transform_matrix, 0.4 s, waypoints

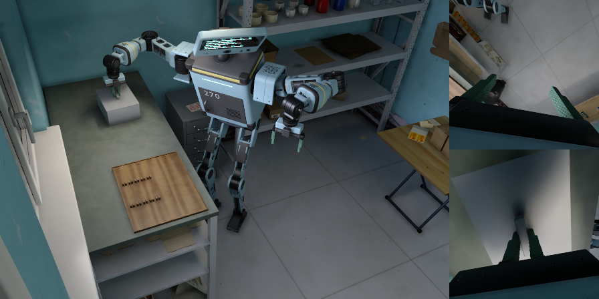R 221 -610 121, -1 -2 -100, -81 59 0, 18. L 378 456 262, 0 0 -100, 0 100 0, 110. Base. Camera 1763 779 1376, -70 -32 -64, -43 90 3
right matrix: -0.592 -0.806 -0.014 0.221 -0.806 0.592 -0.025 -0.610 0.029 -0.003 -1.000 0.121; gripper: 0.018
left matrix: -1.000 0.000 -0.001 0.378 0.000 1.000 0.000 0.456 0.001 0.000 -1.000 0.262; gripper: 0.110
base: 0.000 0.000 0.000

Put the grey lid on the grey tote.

right matrix: -0.592 -0.806 -0.014 0.221 -0.806 0.592 -0.025 -0.611 0.029 -0.003 -1.000 0.117; gripper: 0.035
